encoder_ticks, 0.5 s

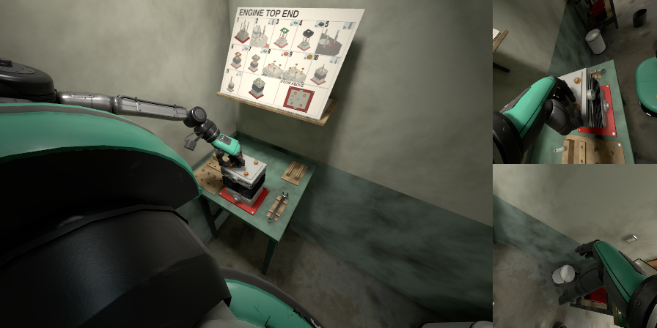R joints 19 73 28 112 78 -103 14, 375 -442 493, 0 0 -100, 100 0 0, 96, tips 15 -12 123, 21 106 124, 4 106 125, -13 107 122, -28 104 102. L joints 46 101 -72 110 129 -41 -71, 337 392 187, 2 0 -100, -57 82 -1, 7, tips 18 -31 107, 18 -62 108, 6 -44 74, -10 -40 66, -22 -39 59. Torso joints 404. Base. Head 43 45. Camera 60 53 640, 51 48 -71, 68 -73 -1
2260,2876,2363,3325,2931,874,2207,96,15,-12,123,21,106,124,4,106,125,-13,107,122,-28,104,102,2571,3200,1226,3300,3514,1579,1243,7,18,-31,107,18,-62,108,6,-44,74,-10,-40,66,-22,-39,59,404,0,0,2048,2537,2559

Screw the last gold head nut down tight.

2261,2879,2359,3325,2933,876,2209,96,15,-12,123,21,106,124,4,106,125,-13,107,122,-28,104,102,2569,3195,1228,3291,3509,1578,1252,2,18,-31,106,19,-52,107,6,-44,74,-10,-41,65,-22,-39,59,404,0,0,2048,2538,2559
